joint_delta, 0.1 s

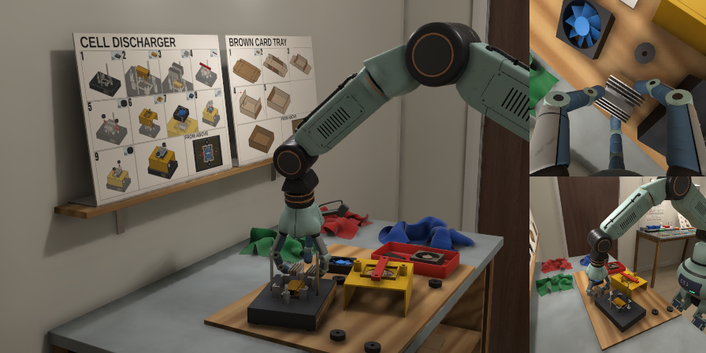R joints 4 45 77 -16 47 -97, 592 -101 42, 5 -22 -97, -23 95 -22, 53, tips 0 -29 144, 34 15 146, -33 15 146. Torso joints 262. Base. Camera -24 1043 495, 52 -83 -20, -85 -53 -1

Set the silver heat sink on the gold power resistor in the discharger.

R500495500501504498485t500500500i488497497m512497497
